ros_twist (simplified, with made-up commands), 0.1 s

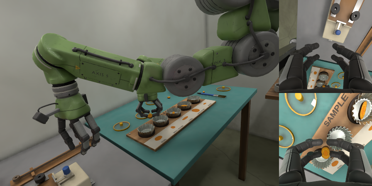R 452 145 62, 4 -6 -100, -79 -61 0, 7, tips 19 -13 128, 18 10 126, -18 18 129, -18 -18 129. L 342 517 166, 0 0 -100, 96 27 0, 34, tips 19 26 147, 18 -25 147, -18 -25 147, -18 25 146. Base. Camera -82 623 413, 74 -60 -30, -66 -74 -15

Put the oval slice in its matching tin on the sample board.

right_twist: {linear: {x: -0.067, y: 0.179, z: -0.026}, angular: {x: 0.00, y: 0.00, z: 0.00}}
right_gripper: {position: 0.007}
right_thumb: {thumb_x: 0.000, thumb_y: 0.000, thumb_z: 0.000}
right_index: {index_x: 0.000, index_y: 0.000, index_z: 0.000}
right_middle: {middle_x: 0.000, middle_y: 0.000, middle_z: 0.000}
right_ring: {ring_x: 0.000, ring_y: 0.000, ring_z: 0.000}
left_twist: {linear: {x: 0.000, y: 0.000, z: 0.000}, angular: {x: 0.00, y: 0.00, z: 0.00}}
left_gripper: {position: 0.035}
left_thumb: {thumb_x: 0.000, thumb_y: 0.000, thumb_z: 0.000}
left_index: {index_x: 0.000, index_y: 0.000, index_z: 0.000}
left_middle: {middle_x: 0.000, middle_y: 0.000, middle_z: 0.000}
left_ring: {ring_x: 0.000, ring_y: 0.000, ring_z: 0.000}
cmd_vel: {linear: {x: 0.000, y: 0.000}, angular: {z: 0.00}}
